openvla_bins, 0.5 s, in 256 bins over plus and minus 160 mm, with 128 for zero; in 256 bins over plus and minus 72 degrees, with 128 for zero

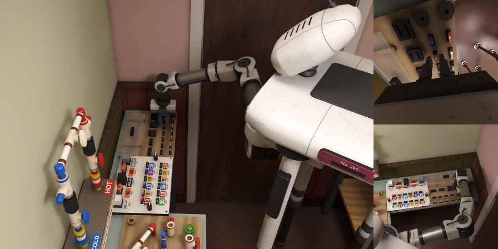R -106 -7 1710, -2 75 66, 100 3 -1, 18. Base. Camera 1156, 1 -75 -66

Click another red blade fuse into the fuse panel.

128 132 131 128 128 128 26 128 128 128
